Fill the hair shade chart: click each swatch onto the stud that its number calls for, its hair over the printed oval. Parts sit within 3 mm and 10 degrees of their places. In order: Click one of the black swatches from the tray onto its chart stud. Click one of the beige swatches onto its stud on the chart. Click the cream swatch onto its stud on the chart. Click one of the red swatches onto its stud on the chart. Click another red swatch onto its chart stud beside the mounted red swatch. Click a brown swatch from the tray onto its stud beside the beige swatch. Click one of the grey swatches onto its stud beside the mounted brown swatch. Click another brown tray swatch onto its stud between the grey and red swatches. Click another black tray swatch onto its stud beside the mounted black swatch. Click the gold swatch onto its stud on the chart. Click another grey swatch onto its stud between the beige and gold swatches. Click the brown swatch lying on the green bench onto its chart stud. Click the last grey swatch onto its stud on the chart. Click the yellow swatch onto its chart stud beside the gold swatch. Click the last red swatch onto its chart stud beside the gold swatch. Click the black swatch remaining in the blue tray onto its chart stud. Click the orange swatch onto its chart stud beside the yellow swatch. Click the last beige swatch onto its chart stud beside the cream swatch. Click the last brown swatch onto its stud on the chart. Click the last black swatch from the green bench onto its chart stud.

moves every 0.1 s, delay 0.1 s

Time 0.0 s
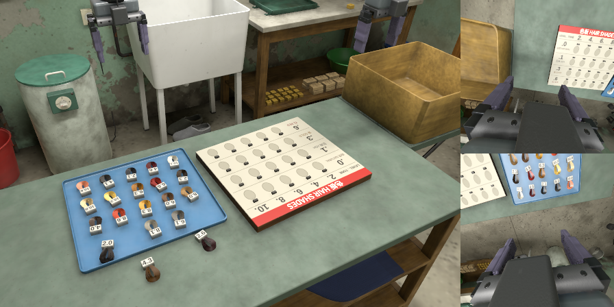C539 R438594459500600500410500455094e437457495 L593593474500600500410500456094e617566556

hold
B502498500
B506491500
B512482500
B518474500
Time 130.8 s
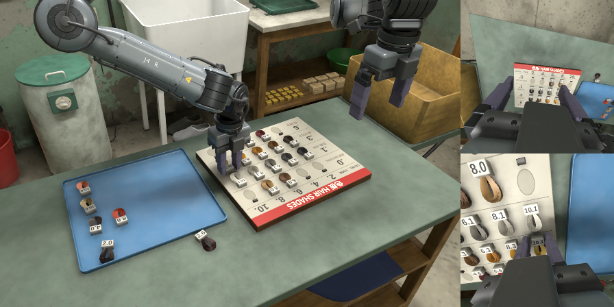C539 R502659432500600500414500449033e431557411 L574598408500600500410500456094e579575492

R499499500
R499492500
R497484499
R486482491
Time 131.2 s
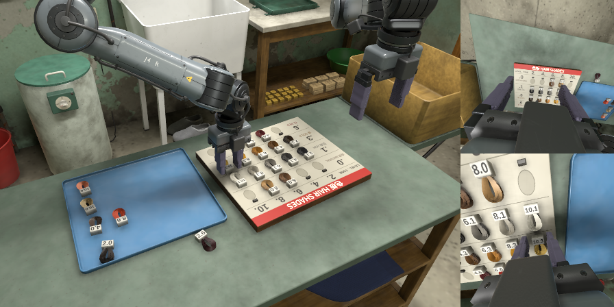C539 R502657432500600500414500449038e431557411 L574598408500600500410500456094e579575492

R474485482500501500500
R462490475
R457494472e467466490
R455497471500501500500e469464491
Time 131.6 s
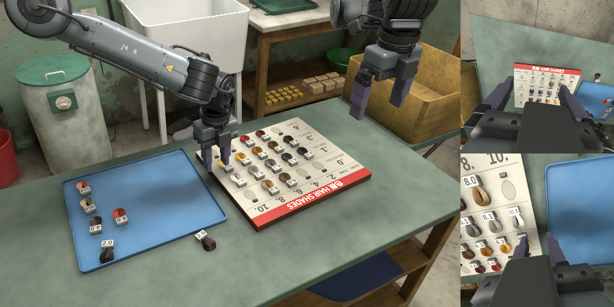C539 R491651425500600500414500450038e421549409 L574598408500600500410500456094e579575492

R455498470
R454500470500501500500
R454501470
R454502471
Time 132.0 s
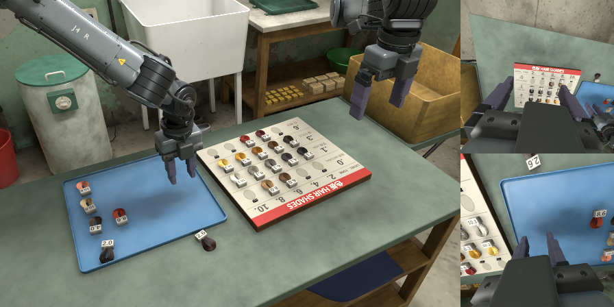C539 R471650412500600500413500451038e409534406 L574598408500600500410500456094e579575493

R455504471500501500500
R457506471
R460508473
R468511479500501500500
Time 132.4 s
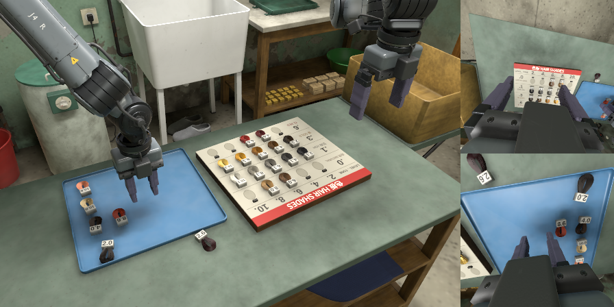C539 R451651399500600500412500452038e402524407 L574598408500600500410500456094e579575493

R477514486
R489514494
R497511498
R500506500
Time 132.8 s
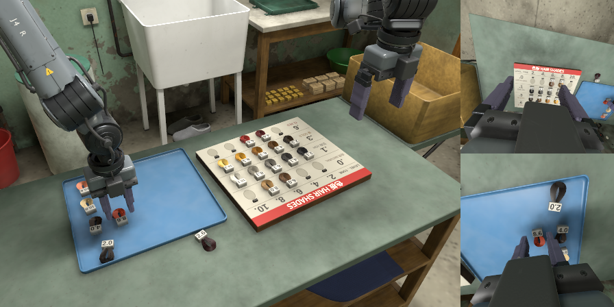C539 R441657392500600501412500453038e401524407 L574598408500600500410500456094e579575493

hold
hold
hold
R501506500
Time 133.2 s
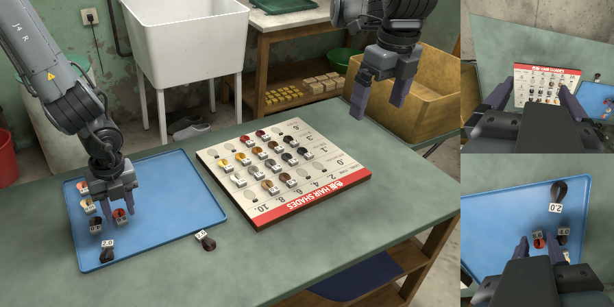C539 R441658392500600500412500453038e402525407 L574598408500600500410500456094e579575493

R501512499
R501513500e506508498
R500511500e505506498
R500506499
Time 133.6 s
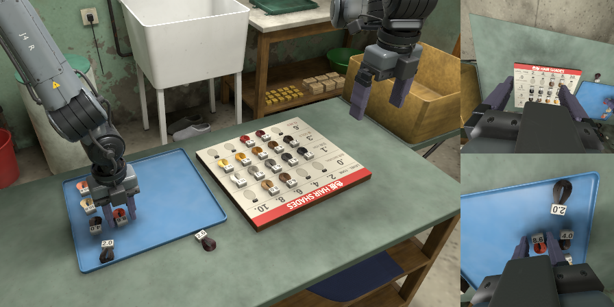C539 R441662392500600500412500453038e404528407 L574598408500600500410500456094e579575493

R499502500
hold
R500500500499501500462
hold
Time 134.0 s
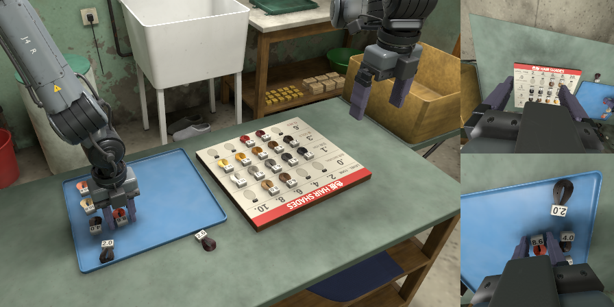C539 R441664392500600500412500453038e405529407 L574598408500600500410500456094e579575493

R500500500500500500500
hold
hold
hold
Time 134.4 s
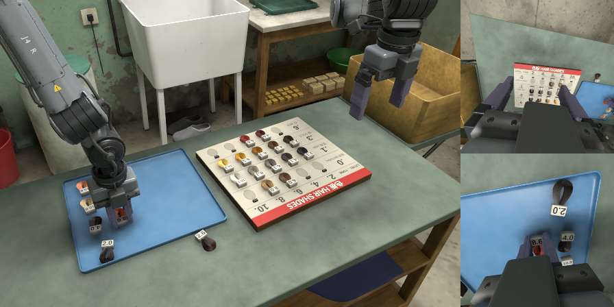C539 R441664392500600500412500453023e404529407 L574598408500600500410500456094e579575492

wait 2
R500491500
R502482501
R508477507
R517477516
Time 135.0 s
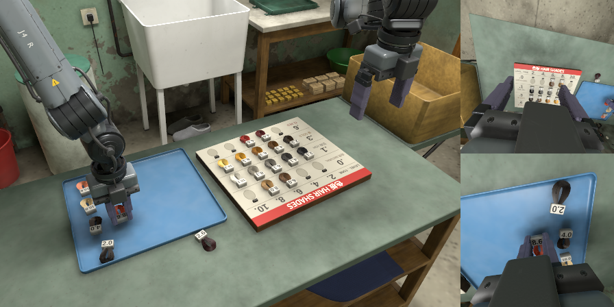C539 R441660392500600500412500453023e403526407 L574598408500600500410500456094e579575493

R527481526500499500500
R533486531
R536490534
R536492534
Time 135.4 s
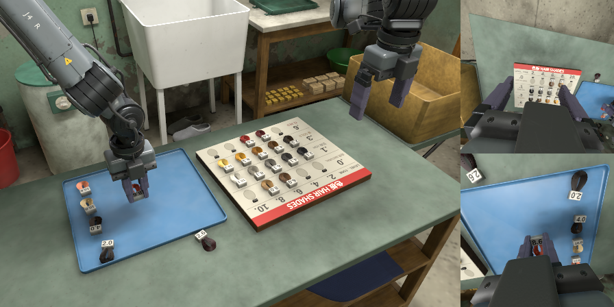C539 R452652402500600499412499452023e401524407 L574598408500600500410500456094e579575493

R537495535501499500500
R537496535e514522500
R537497534500499500500e516523500
R537498533
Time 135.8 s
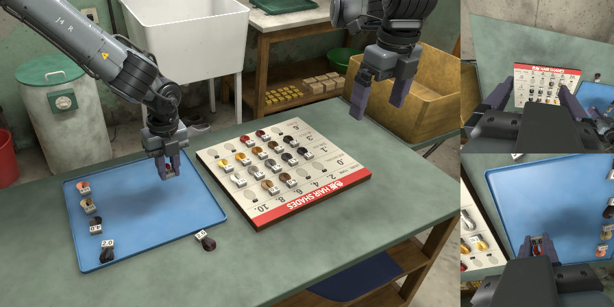C539 R468649418500600500413500451023e406532408 L574598408500600500410500456094e579575492

R537499535
R537500535500499500500
R537501534
R537502534
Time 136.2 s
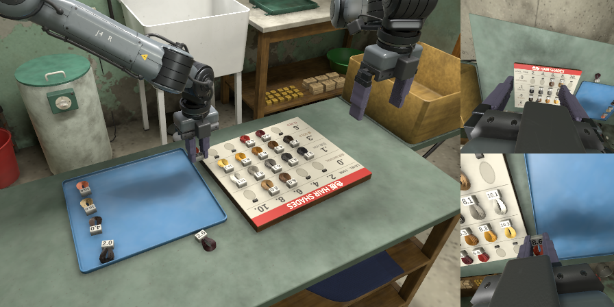C539 R482648431500600500413500451023e415545411 L574598408500600500410500456094e579575493

R535504533500499500500e529529512
R533505531e529526512
R527508524
R519510519
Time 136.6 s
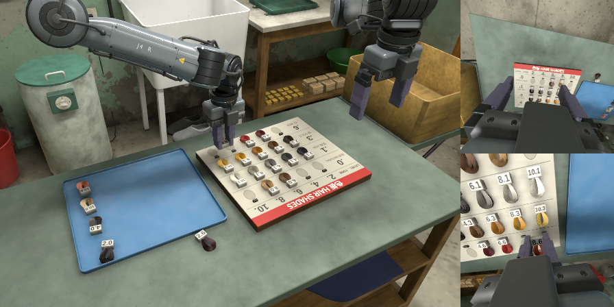C539 R500650447500600499414499449023e427558417 L574598408500600500410500456094e579575493

R510511510
R503510503
R500506499
R499502499
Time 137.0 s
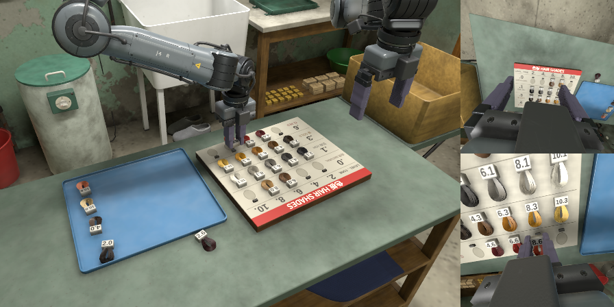C539 R505654452500600500414499449023e433562419 L574598408500600500410500456094e579575493

hold
hold
R500503501
R500507501
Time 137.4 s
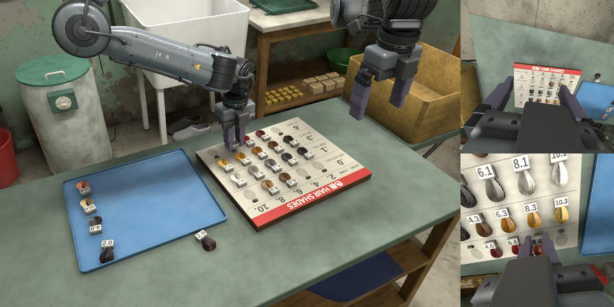C539 R505655452500600500414500449023e433562419 L574598408500600500410500456094e579575493

R500508501
R499507500
R498508500
R497510499
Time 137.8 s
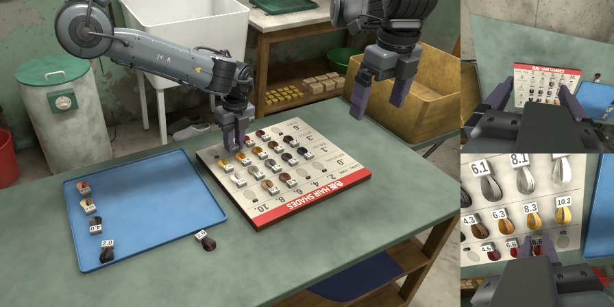C539 R505658453500600500414500449023e434563418 L574598408500600500410500456094e579575493

R496510499
R494514499
R493514499
hold
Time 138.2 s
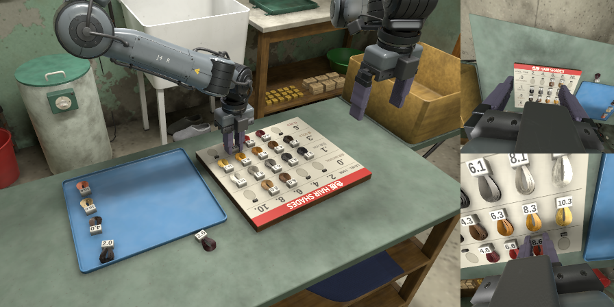C539 R505659453501600500414500449023e434562418 L574598408500600500410500456094e579575493

R495510499500500501500
R498505500
R500502500e504502499
R501499500
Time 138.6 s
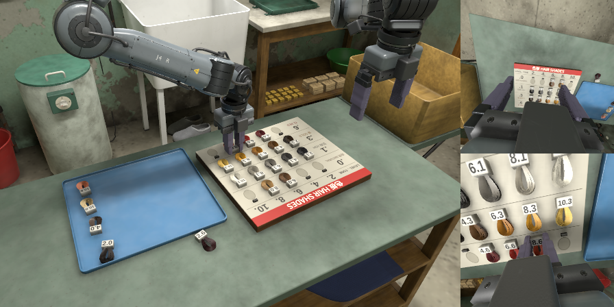C539 R505659453501600500414501449023e434562418 L575599408500600500410500456094e579575493

hold
hold
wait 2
R501499500500500500515
hold
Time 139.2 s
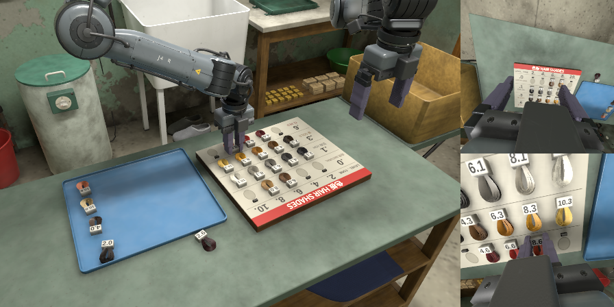C539 R505659453500600500414500449023e435563417 L574598408500600500410500456094e579575492

hold
hold
hold
hold
R499496500
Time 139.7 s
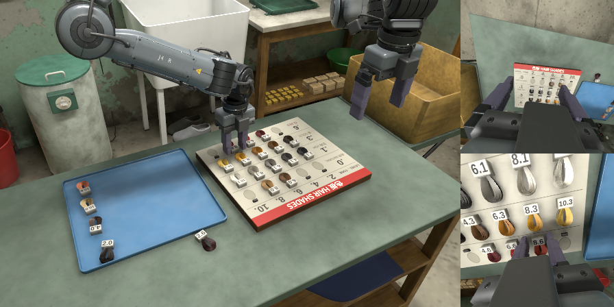C539 R505659453500600500414500449038e435563418 L574598408500600500410500456094e579575493

R499487500
R494483494500493500500
R484485482500480500500
R474489469500468500500
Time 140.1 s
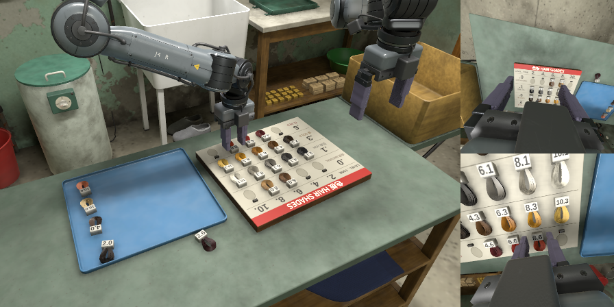C539 R504654452500600500416501446038e432561417 L574598408500600500410500456094e579575493

R466492460500460501500e484466461
R461495456500456501500e482460462
R461497455500455500500e479459470
R460498457500455500500e478460479
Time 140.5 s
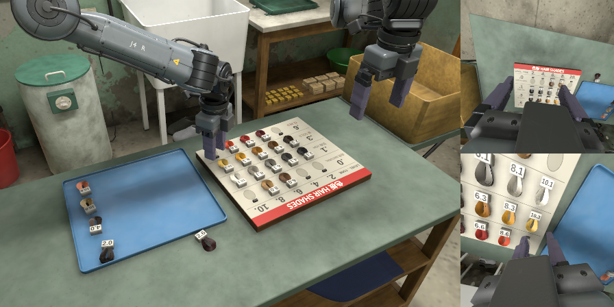C539 R490650435500600500459500409038e425547403 L574598408500600500410500456094e579575493

R461499457500455500500
R461500456500455500500
R461501455500455500500
R461501455500455501500
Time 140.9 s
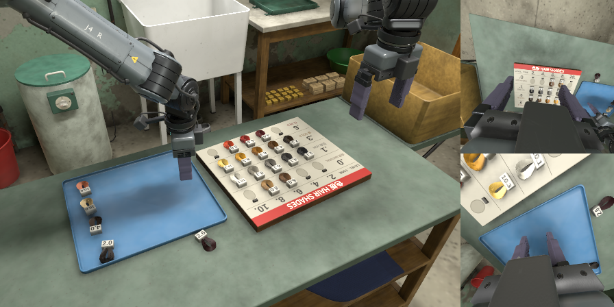C539 R473650416500600500526500404038e415530396 L574598408500600500410500456094e579575493

R461502456500454501500
R461503456500454500500
R461504456500455500500
R463505458500456500500e498487496
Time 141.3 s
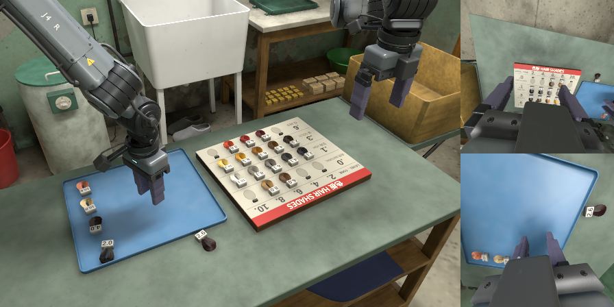C539 R456651396500600500582500443038e409520395 L574598408500600500410500456094e579575493

R466506461500460500500
R471508467500465500500
R478512476500471500500
R487513485499481500500
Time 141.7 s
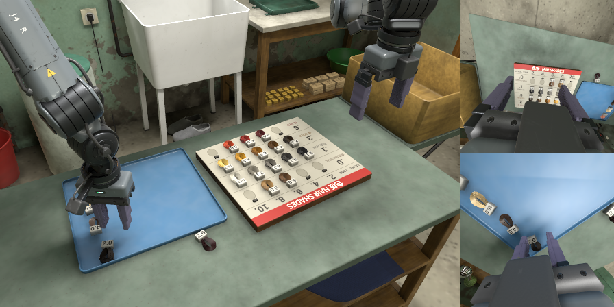C539 R442653380500600500600500493038e409516393 L574598408500600500410500456094e579575493

R495511493499492500500
R499508499
hold
hold
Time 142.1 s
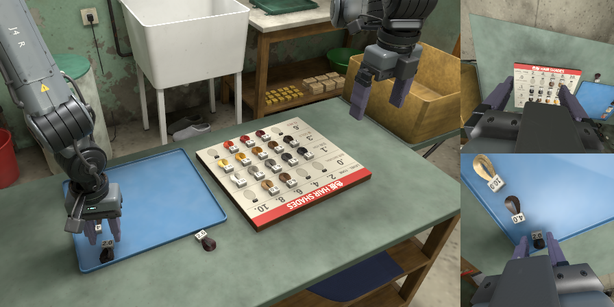C539 R437658375500600500599500517038e412519392 L574598408500600500410500456094e579575493

R500500500
hold
R500503500
R500509500
R500513500
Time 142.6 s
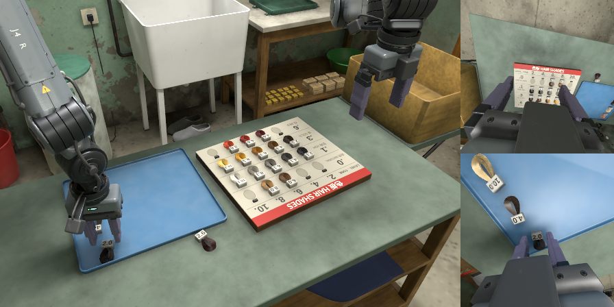C539 R437659375500600500599500517038e412520392 L574598408500600500410500456094e579575493

R500513500
R500509500
hold
R500501500
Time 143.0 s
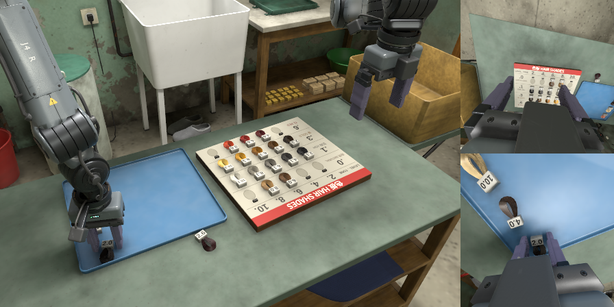C539 R437664375500600500599500517038e415524392 L574598408500600500410500456094e579575493

R500500500500500500462
hold
hold
hold
hold
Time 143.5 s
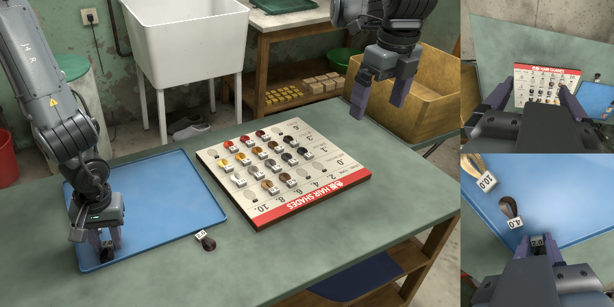C539 R437664375500600500599500517026e415524392 L574598408500600500410500456094e579575493

hold
hold
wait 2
Re496504505
Re492506510
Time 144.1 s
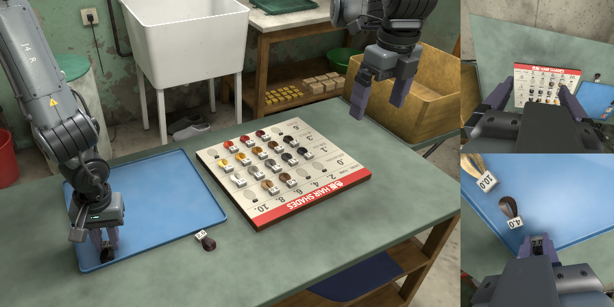C539 R437664375500600500599500517023e415524392 L574598408500600500410500456094e579575493

Re492507511
Re492507512
Re493507512
Re494507511
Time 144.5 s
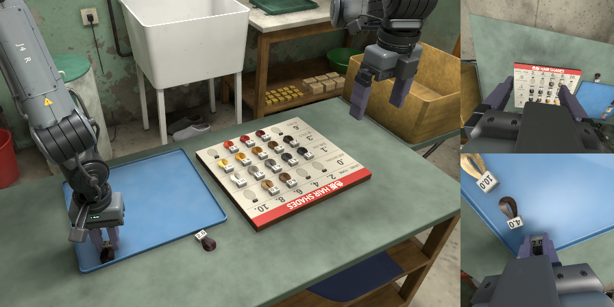C539 R437664375500600500599500517023e412527396 L574598408500600500410500456094e579575493

Re494508511
Re494508512
Re495508512
Re496508512
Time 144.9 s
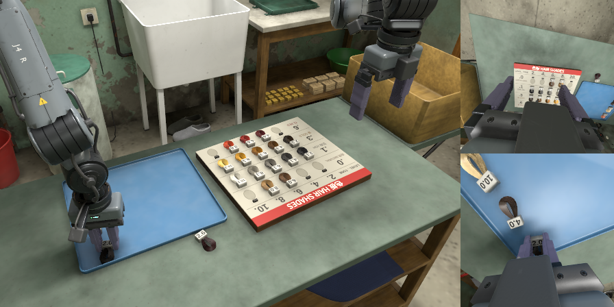C539 R437664375500600500599500517023e409530402 L574598408500600500410500456094e579575492

Re497509512
Re497509512
Re496508513
Re497510513
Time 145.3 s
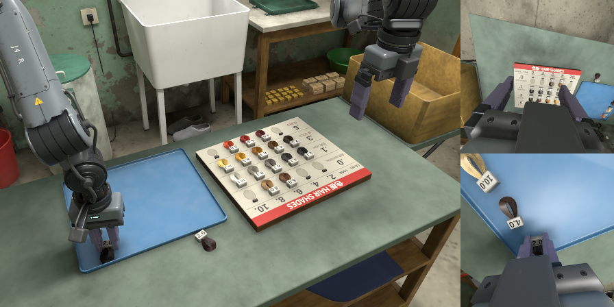C539 R437664375500600500599500516023e407533407 L574598408500600500410500456094e579575493

Re498511514
R500499500e498509513
R499491500e495500507
R502483500500501500500
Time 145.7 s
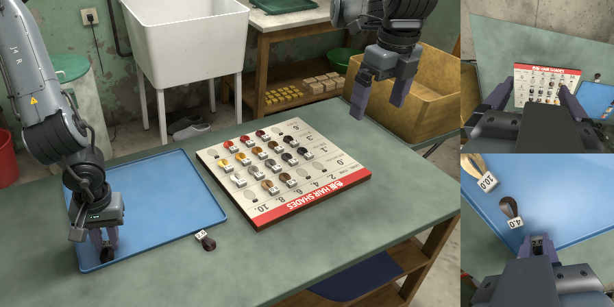C539 R437663375500600500599500516023e406537413 L574598408500600500410500456094e579575493

R512479504500509500500
R525479511500519500500
R539483518500526500500
R548487522501531500500
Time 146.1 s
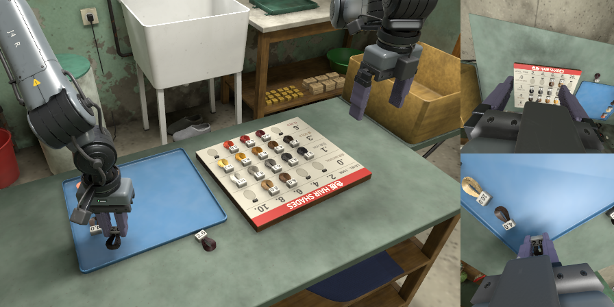C539 R445654378500600500600500497023e403533414 L574598408500600500410500456094e579575492

R553491524501533500500
R553493524500533500500
R553494523500533500500
R553495523500533500500
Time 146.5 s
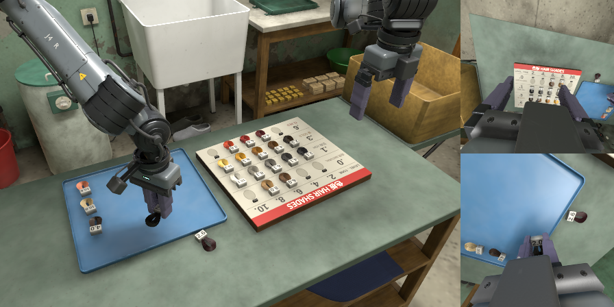C539 R465651387500600500589500455023e407542417 L574598408500600500410500456094e579575492

R553497523500533500500
R553497524500533500500
R554497524500533500500e539536522
R553498524500533500500
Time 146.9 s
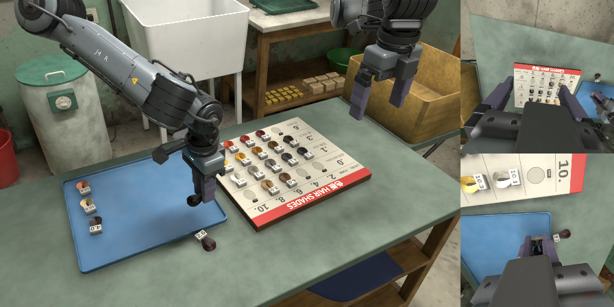C539 R491648399500600500551500414023e420556423 L574598408500600500410500456094e579575492

R553500525500533500500
R553500524500533500500
R553500524500533500500
R553500524500533500500
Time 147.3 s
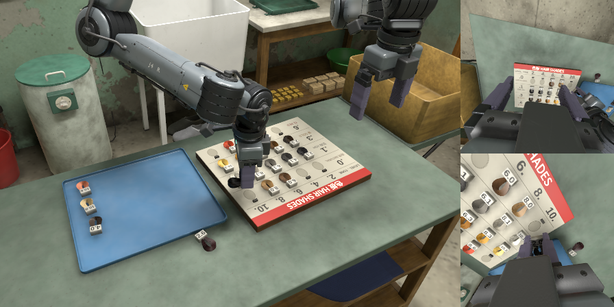C539 R515648410500600500503500400023e439570435 L574598408500600500410500456094e579575492

R553500524500532500500
R553501524500532500500
R553502523499533500500
R552502523499532500500
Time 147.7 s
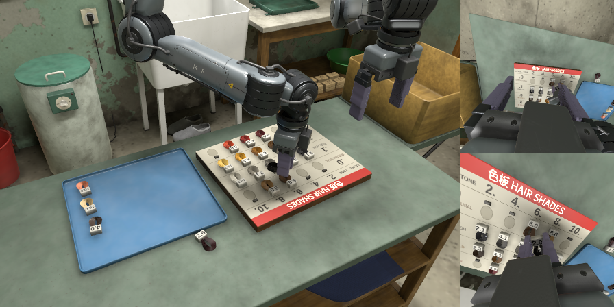C539 R538649421499600501454500411023e457575444 L574598408500600500410500456094e579575492

R548503521500530499500
R543505519500527499500
R535507516500522499500
R526508512500517499500
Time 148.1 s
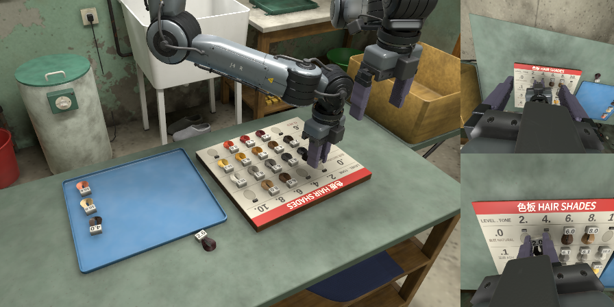C539 R557650429499600500423500436023e472576443 L574598408500600500410500456094e579575493

R514510506500510500500
R504510501
R500506499
R499502500
